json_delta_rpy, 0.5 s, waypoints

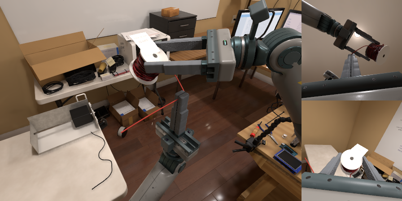R 494 103 583, -1 99 -15, 98 4 18, 73. L 442 24 513, 2 1 100, 61 79 -2, 0. Head 14 39. Camera 138 20 747, 75 19 -63, 25 -97 0

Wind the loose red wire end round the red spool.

{"right": {"position": {"x": 49.9, "y": -60.0, "z": -26.2}, "rotation": {"roll": -14.7, "pitch": -12.2, "yaw": -8.2}, "grip": 0.50}, "left": {"position": {"x": 23.7, "y": 1.0, "z": -13.5}, "rotation": {"roll": -8.9, "pitch": 18.1, "yaw": -40.7}}}
